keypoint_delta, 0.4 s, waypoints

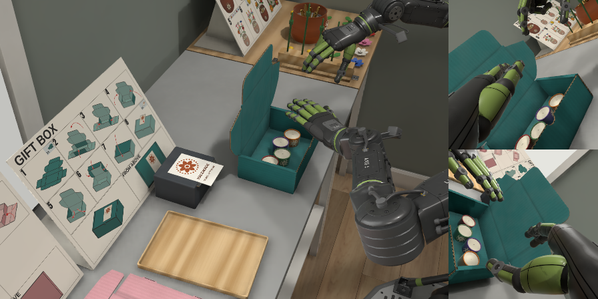R 279 757 1212, -36 93 -3, -83 -34 -45, 62, tips 57 36 119, 26 115 119, 6 110 126, -10 42 89, -21 37 70. L 233 824 998, -21 88 42, 39 47 -79, 30, tips 55 -103 75, 27 -144 97, 4 -153 102, -18 -145 97, -40 -123 85. Base. Camera 948, 1 65 76, 100 -1 0

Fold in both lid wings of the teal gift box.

R500500500472489485528511515t501567455i502529478m498540479r492596515l481582519 L500500500497498503501502496t500499499i500500500m500500500r500500500l500500500 B499499500
